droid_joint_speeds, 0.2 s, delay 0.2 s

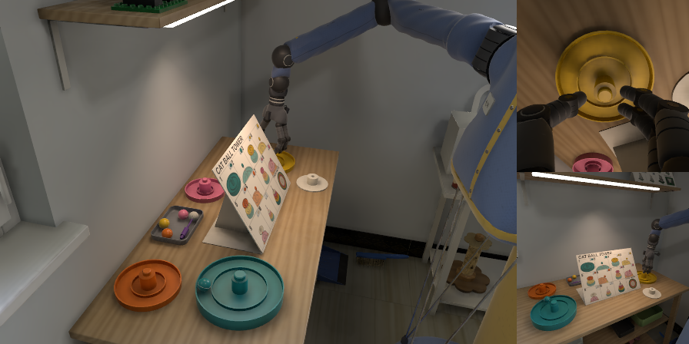R joints 102 66 -123 97 -61 5 -23, 724 -545 77, 7 11 -99, -81 59 0, 51, tips 0 -37 177, 15 36 178, -15 36 178. Torso joints 718. Camera 584 960 827, 11 -86 -50, -99 -14 2

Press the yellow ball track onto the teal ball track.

[-0.09, -0.02, 0.00, -0.04, 0.08, -0.02, -0.02, 0.71, 0.000, 0.007, 0.000, 0.000, -0.009, 0.000, 0.000, -0.013, 0.000, 0.000]
